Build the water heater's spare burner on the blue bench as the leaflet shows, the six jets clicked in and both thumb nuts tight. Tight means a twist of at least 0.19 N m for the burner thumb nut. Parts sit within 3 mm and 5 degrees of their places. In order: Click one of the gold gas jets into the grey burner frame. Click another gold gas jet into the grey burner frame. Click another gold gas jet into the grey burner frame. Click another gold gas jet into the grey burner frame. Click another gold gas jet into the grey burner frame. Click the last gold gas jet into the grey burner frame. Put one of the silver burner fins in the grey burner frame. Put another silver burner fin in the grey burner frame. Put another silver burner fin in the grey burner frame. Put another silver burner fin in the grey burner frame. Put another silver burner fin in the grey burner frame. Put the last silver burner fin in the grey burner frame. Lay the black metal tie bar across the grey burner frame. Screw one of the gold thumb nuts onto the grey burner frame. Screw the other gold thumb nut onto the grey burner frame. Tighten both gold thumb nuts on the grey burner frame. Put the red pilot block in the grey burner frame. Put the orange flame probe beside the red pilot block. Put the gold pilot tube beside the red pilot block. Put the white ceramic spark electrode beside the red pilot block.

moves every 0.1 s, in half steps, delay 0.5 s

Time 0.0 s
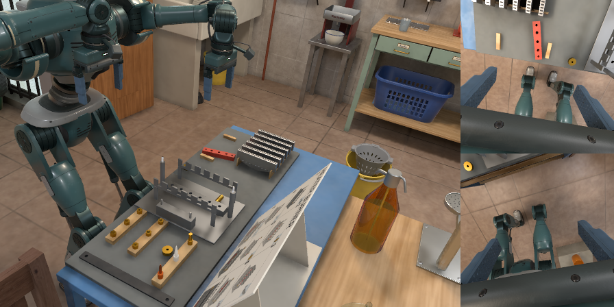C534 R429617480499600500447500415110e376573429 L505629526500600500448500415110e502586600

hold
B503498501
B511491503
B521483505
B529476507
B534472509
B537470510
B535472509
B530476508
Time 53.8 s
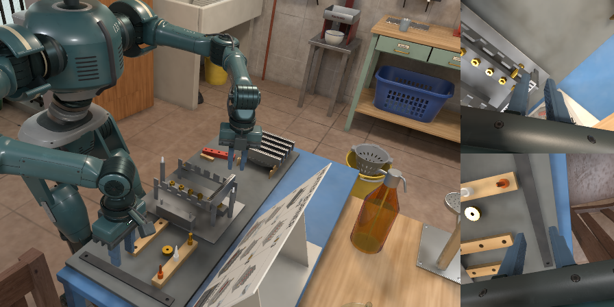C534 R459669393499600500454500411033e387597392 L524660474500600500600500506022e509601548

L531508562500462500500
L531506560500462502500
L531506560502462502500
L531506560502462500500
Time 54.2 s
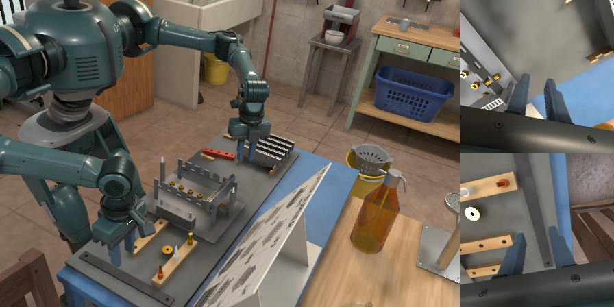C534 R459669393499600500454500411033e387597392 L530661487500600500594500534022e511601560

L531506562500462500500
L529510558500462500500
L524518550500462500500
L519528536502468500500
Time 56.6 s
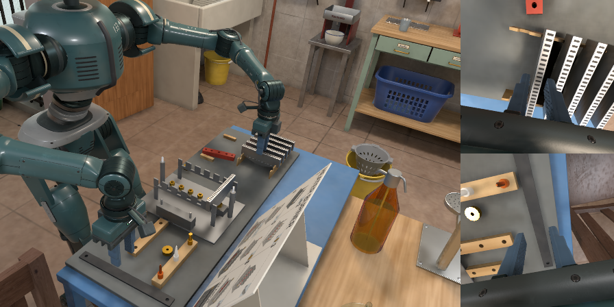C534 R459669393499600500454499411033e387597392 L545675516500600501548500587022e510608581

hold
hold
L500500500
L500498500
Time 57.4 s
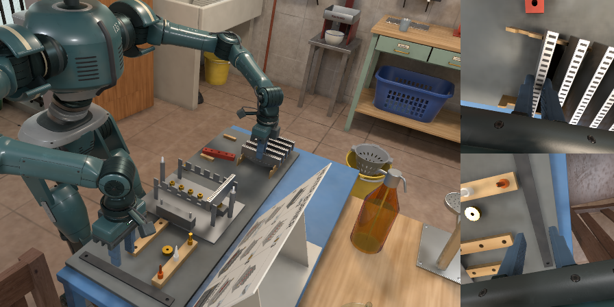C534 R459669393499600500454499411033e387597392 L545678516500600501548500588011e510609581

L482436475500532500500
L477452466500534500500
L472468458500536500500
L468476451500536500500
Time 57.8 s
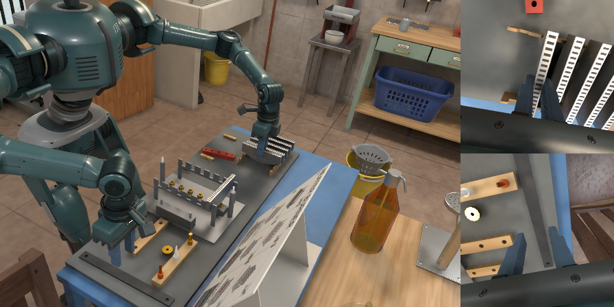C534 R459669393499600500454499411033e387597392 L545673516500600501551500586011e511606582

L463482445500536500500
L461484439500536500500
L461486439500536500500
L461486439500536500500
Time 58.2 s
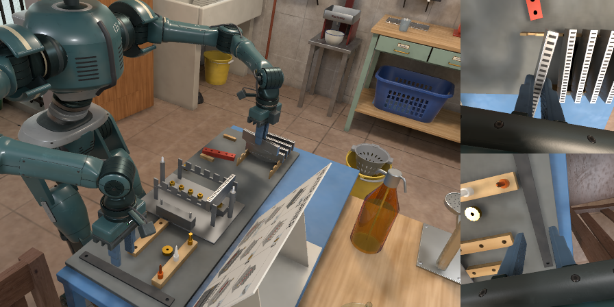C534 R459669393499600500454499411033e387597392 L541660510500600500570500571011e511601578

L461488441500536500500
L461486439500536500500
L461486439500536500500
L459486439500536500500
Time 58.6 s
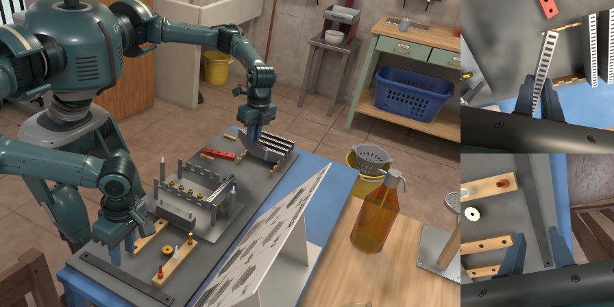C534 R459669393499600500454499411033e387597392 L531656496500600500589500546011e512600568

L459486441500536500500
L461486441498536500500
L461488441498536500500
L461490441500536500500
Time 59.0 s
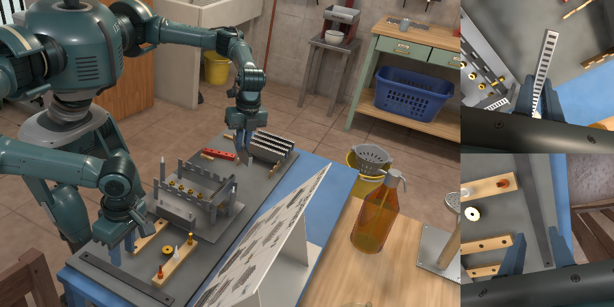C534 R459669393499600500454499411033e387597392 L524653484500600501597500524011e511599556

L465498449500536500500
L470510454500536500500
L477528462500534500500
L481542469500532500500
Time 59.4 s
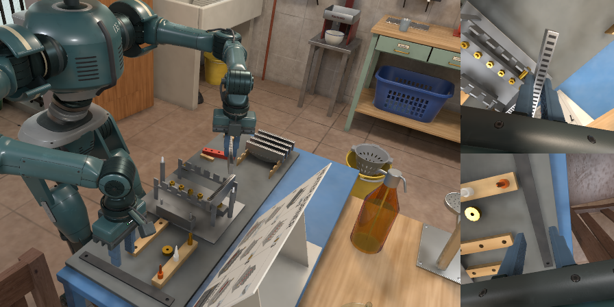C534 R459669393499600500454499411033e387597392 L515650471500600500600500496011e508597544

L488548481500526500500
L495544490498520500500
L498526498498512500500
hold
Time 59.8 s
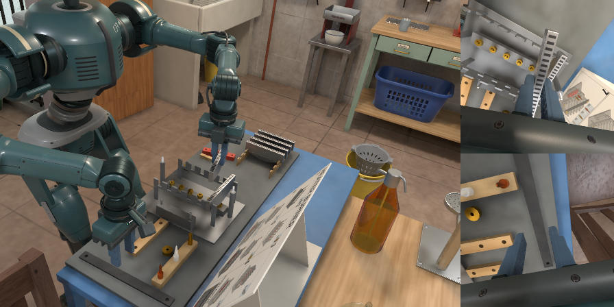C534 R459669393499600500454499411033e387597392 L508651460500600501595500469011e503598534

L500500500
L500500500
hold
L502504502502498500500
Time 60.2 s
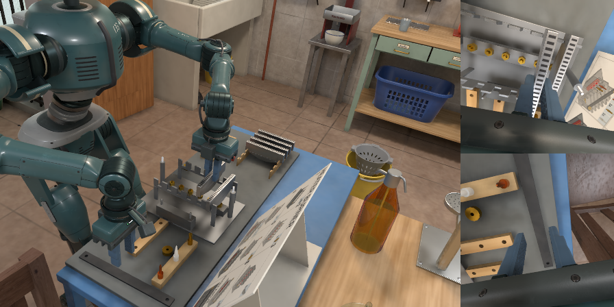C534 R459669393499600500454499411033e387597392 L505661457500600500588501452011e502603531

L502508502
L500516500
L500520500
L500522500
L500520500
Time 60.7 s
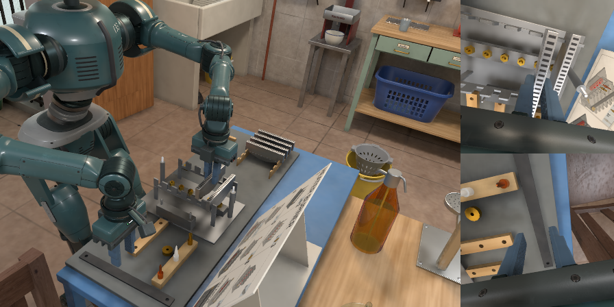C534 R459669393499600500454500411033e387597392 L505661457500600500588500452011e502603531

L500512502
L502504504
L502502502
L500506500
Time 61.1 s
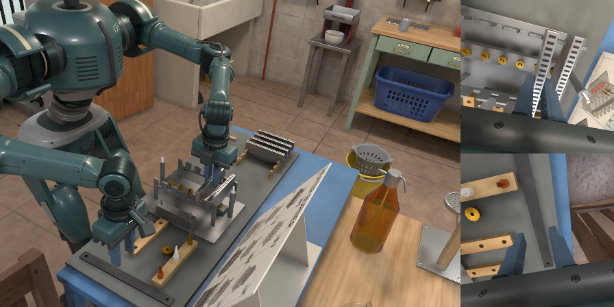C534 R459669393499600500454500411033e387597392 L506665457500600501588501452011e501605531

hold
hold
L500504500500500500510
L500504500500500500508
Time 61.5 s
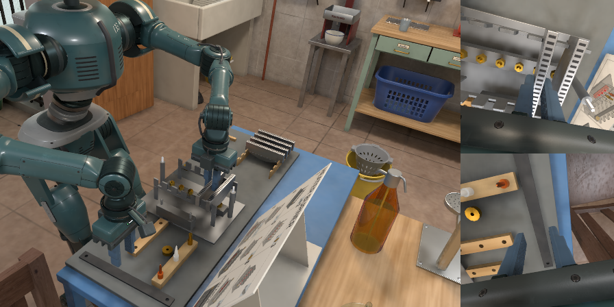C534 R459669393499600500454500411033e387597392 L506667457500600501588501452011e501606531

hold
hold
L500496500
L500476502500494500500
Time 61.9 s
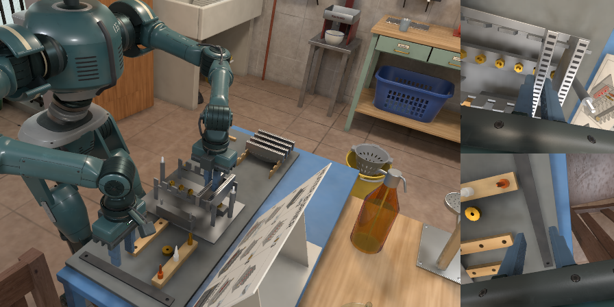C534 R459669393499600500454500411033e387597392 L506668457500600501588501452012e501606531

L503456506500488500503
L512452517500478500500
L521460530500468500500
L530478544500464500500
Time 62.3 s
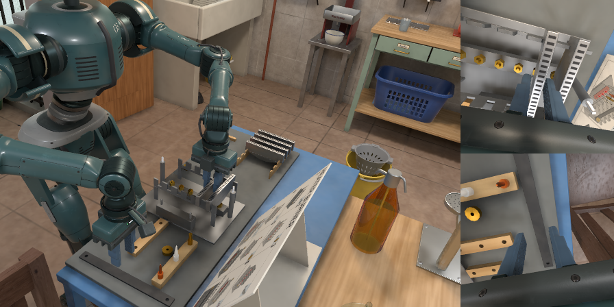C534 R459669393499600500454500411033e387597392 L506668457500600501588501452019e501606531

L535494555500462500500
L539504561500462500500
L542506565500462500500
L542508563500462500500
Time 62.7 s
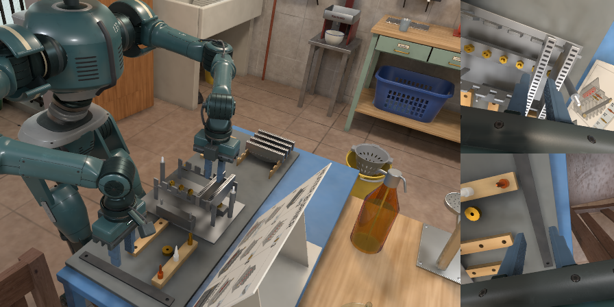C534 R459669393499600500454500411033e387597392 L508659461500600501594500467022e504602535

L540508563500462502500
L540506563502462502500
L542506563502462500500
L542506565500462500500
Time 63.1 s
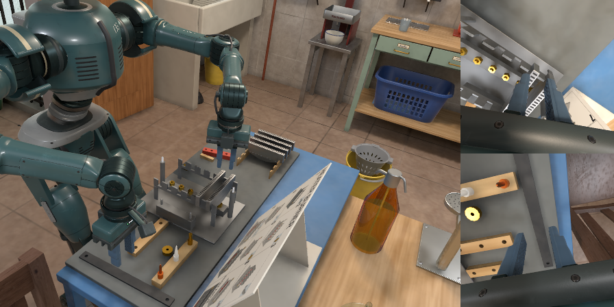C534 R459669393499600500454500411033e387597392 L517659474500600501600500495022e509602548

L542506565500464500500
L542506565500462500500
L542508563500462500500e500494550
L542506563500462500500
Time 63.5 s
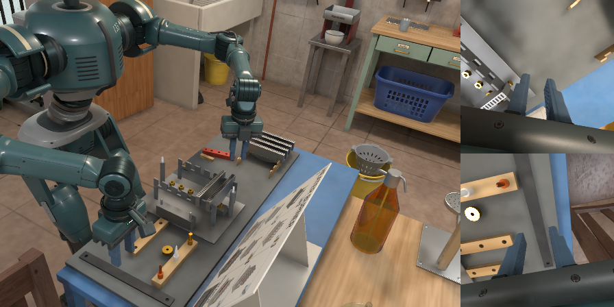C534 R459669393499600500454500411033e387597392 L526660488500600501597500525022e511602561

L542504563500462500500
L542506565500462500500
L540508563500462500500
L537514557502462500500
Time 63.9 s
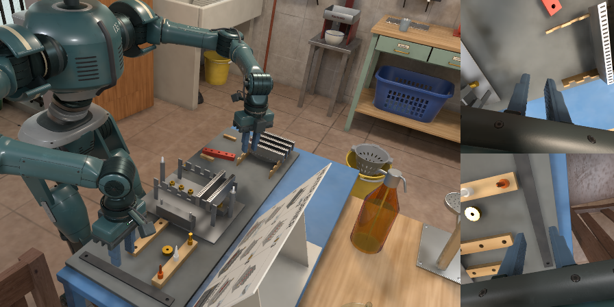C534 R459669393499600500454500411033e387598392 L535662502499600500586500551022e512602573

L532522547502464500500
L521534532500472500500
L510540517500480498500
L505528508500488498500
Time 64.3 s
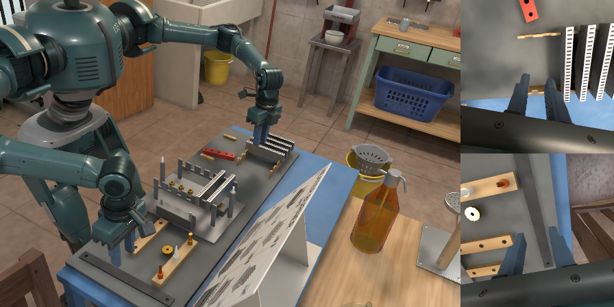C534 R459669393499600500454500411033e387598392 L544663516499600500567501574022e511602583

L502508502
L500500500500500500500
hold
L500502500
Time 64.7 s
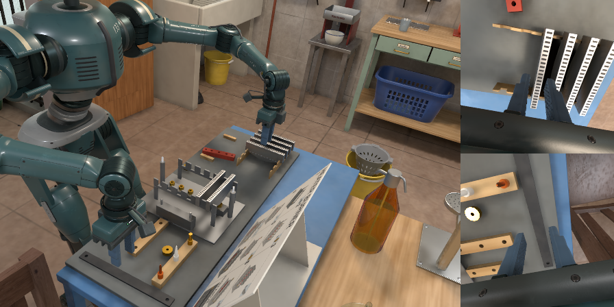C534 R459669393499600500454500411033e387598392 L548670523500600500549500587022e510605586

L500514500
L500530500
L500536500
L500530500
L500518500
